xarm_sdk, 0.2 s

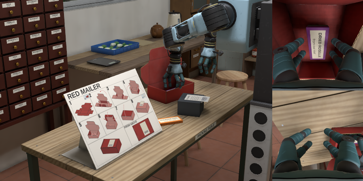R 308 -244 124, 2 10 -99, 22 97 10, 30, tips 18 -23 131, 19 23 131, -19 23 131, -19 -23 131. L 434 -89 52, 2 8 -100, -97 24 1, 64, tips 18 40 131, 19 -40 131, -19 -40 131, -19 40 131. Base. Camera -545 1693 739, 54 -78 -33, -83 -56 -1
right.set_servo_cartesian([307.8, -243.8, 124.1, 174.1, 0.1, 167.0])
right.set_gripper_position(225)
right.move_thumb(18.2, -22.8, 131.4)
right.move_index(18.6, 22.9, 131.4)
right.move_middle(-18.6, 23.1, 131.4)
right.move_ring(-18.6, -22.6, 130.9)
left.set_servo_cartesian([434.0, -89.3, 51.7, 179.7, 4.8, -104.1])
left.set_gripper_position(483)
left.move_thumb(18.4, 39.7, 131.0)
left.move_index(18.6, -40.0, 131.1)
left.move_middle(-18.6, -39.7, 131.0)
left.move_ring(-18.6, 39.7, 131.2)
base.move(0.0, 0.0, 0.0)

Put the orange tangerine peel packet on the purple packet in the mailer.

right.set_servo_cartesian([307.2, -243.4, 145.6, 174.1, 0.1, 167.0])
right.set_gripper_position(227)
right.move_thumb(18.3, -22.7, 131.5)
right.move_index(18.6, 23.6, 131.1)
right.move_middle(-18.6, 23.8, 131.2)
right.move_ring(-18.6, -22.9, 131.0)
left.set_servo_cartesian([432.9, -89.7, 73.1, 179.7, 4.8, -104.1])
left.set_gripper_position(489)
left.move_thumb(18.4, 40.5, 131.0)
left.move_index(18.6, -41.2, 131.1)
left.move_middle(-18.6, -41.0, 131.1)
left.move_ring(-18.6, 40.9, 131.2)
base.move(-0.1, 0.0, 0.0)
